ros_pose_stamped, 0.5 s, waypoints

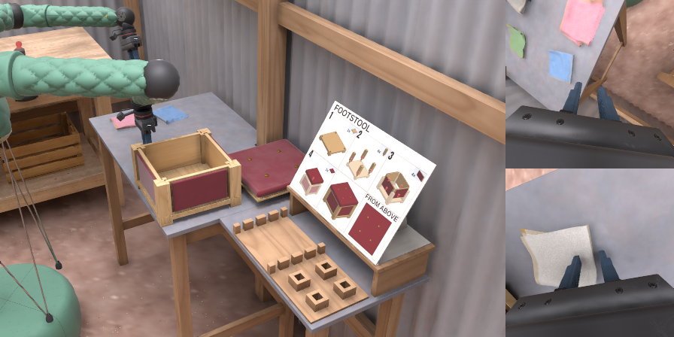R 628 -95 20, 0 -7 -100, 4 100 -7, 34. L 754 343 170, 0 -43 -90, -17 89 -42, 30. Base. Camera 43 -1941 1103, 42 74 -53, 87 -49 1
right_pose: {position: {x: 0.6278, y: -0.0953, z: 0.0200}, orientation: {x: 0.020, y: 0.999, z: -0.037, w: 0.001}}
right_gripper: {position: 0.0338}
left_pose: {position: {x: 0.7542, y: 0.3427, z: 0.1698}, orientation: {x: 0.081, y: -0.972, z: 0.219, w: 0.019}}
left_gripper: {position: 0.0300}
base: {forward: 0.0000, left: 0.0000, turn_left: 0.000}

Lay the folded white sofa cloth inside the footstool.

right_pose: {position: {x: 0.6284, y: -0.0962, z: 0.0136}, orientation: {x: 0.019, y: 0.999, z: -0.032, w: -0.001}}
left_pose: {position: {x: 0.7539, y: 0.3423, z: 0.1690}, orientation: {x: 0.081, y: -0.972, z: 0.219, w: 0.019}}
base: {forward: 0.0000, left: 0.0005, turn_left: 0.000}
